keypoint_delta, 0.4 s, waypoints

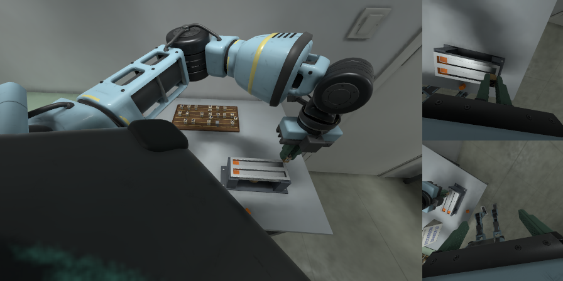R 314 82 -16, 0 100 0, 65 0 -76, 110. L 216 333 217, 0 100 1, 100 0 -7, 14. Base. Head 50 51. Camera 476, 0 78 63, 100 0 0

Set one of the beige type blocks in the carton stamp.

R500500500 L500505500486500499514500497 B500500500 E499500
